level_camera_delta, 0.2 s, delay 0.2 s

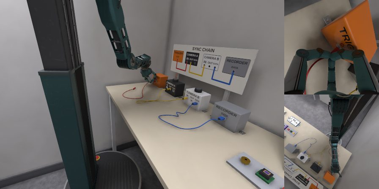R 110 333 1106, 56 79 26, 72 -30 -63, 2, tips 0 -11 137, 5 3 134, -10 6 137. Base. Camera 377, 2 38 92, 100 -4 0

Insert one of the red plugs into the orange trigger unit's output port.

R513496505501500499498t500507495i496498498m509495494 B500500500
